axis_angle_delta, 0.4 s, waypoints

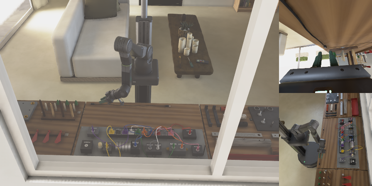R 394 -315 56, -17 -80 -57, 98 -21 0, 24. Base. Camera 1991 12 1422, -78 -2 -63, -3 100 0

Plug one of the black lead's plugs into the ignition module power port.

position: -0.9 -3.5 -1.1; rotation: 0.84 -0.51 0.20 0.5
base: 0.0 0.0 0.0
